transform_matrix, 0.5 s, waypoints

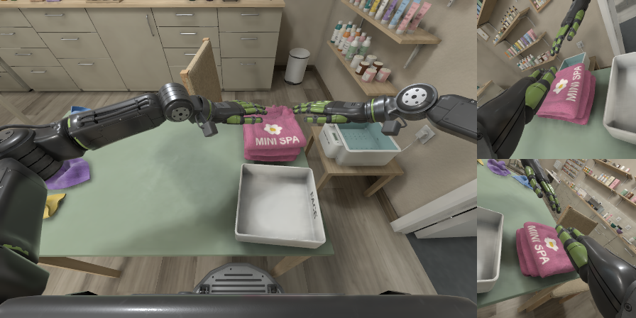R 506 -251 124, 10 26 -96, 58 77 27, 29, tips 56 104 74, 27 143 97, 4 153 102, -18 145 97, -40 123 85. L 505 -6 125, 10 -26 -96, -56 78 -27, 29, tips 56 -104 74, 27 -143 97, 4 -153 102, -18 -145 98, -40 -122 85. Base. Head 0 52. Camera 98 -2 520, 62 0 -79, 0 -100 0
right matrix: -0.807 0.582 0.101 0.506 0.587 0.768 0.256 -0.251 0.072 0.266 -0.961 0.124; gripper: 0.029; thumb: 0.056 0.104 0.074; index: 0.027 0.143 0.097; middle: 0.004 0.153 0.102; ring: -0.018 0.145 0.097; little: -0.040 0.123 0.085
left matrix: -0.823 -0.558 0.104 0.505 -0.564 0.784 -0.258 -0.006 0.063 -0.271 -0.960 0.125; gripper: 0.029; thumb: 0.056 -0.104 0.074; index: 0.027 -0.143 0.097; middle: 0.004 -0.153 0.102; ring: -0.018 -0.145 0.098; little: -0.040 -0.122 0.085
base: 0.000 0.000 0.000
head: -0.001 0.906

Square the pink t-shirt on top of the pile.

right matrix: -0.999 0.037 0.010 0.524 0.038 0.890 0.455 -0.242 0.007 0.455 -0.890 0.039; ring: -0.018 0.144 0.098
left matrix: -1.000 -0.015 -0.001 0.523 -0.013 0.888 -0.460 -0.017 0.008 -0.460 -0.888 0.041; thumb: 0.055 -0.104 0.074; ring: -0.017 -0.144 0.098; little: -0.040 -0.122 0.086
